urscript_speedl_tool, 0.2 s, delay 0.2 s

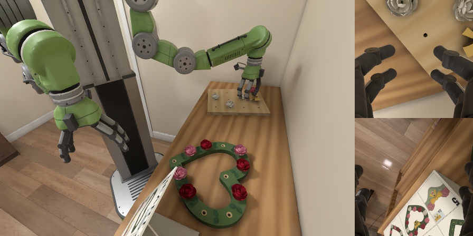R -243 303 308, 0 100 0, 98 0 18, 126, tips 18 -74 147, 18 74 147, -18 74 147, -18 -74 147. L 312 402 711, -1 100 -1, 75 1 67, 49, tips 19 33 147, 18 -32 147, -18 -32 147, -18 33 147. Base. Camera 512, -5 58 81, 100 8 0

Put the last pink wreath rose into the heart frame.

speedl(in_tool([0.000, 0.000, 0.000, 0.00, 0.00, 0.00]), a=5) # right
rq_move(0) # right
set_thumb([0.000, 0.000, 0.000]) # right
set_index([0.000, 0.000, 0.000]) # right
set_middle([0.000, 0.000, 0.000]) # right
set_ring([0.000, 0.000, 0.000]) # right
speedl(in_tool([0.077, 0.234, 0.002, 0.01, 0.00, 0.12]), a=5) # left
rq_move(156) # left
set_thumb([0.000, 0.000, 0.000]) # left
set_index([0.000, 0.000, 0.000]) # left
set_middle([0.000, 0.000, 0.000]) # left
set_ring([0.000, 0.000, 0.000]) # left
set_base([0.000, 0.000, 0.00])
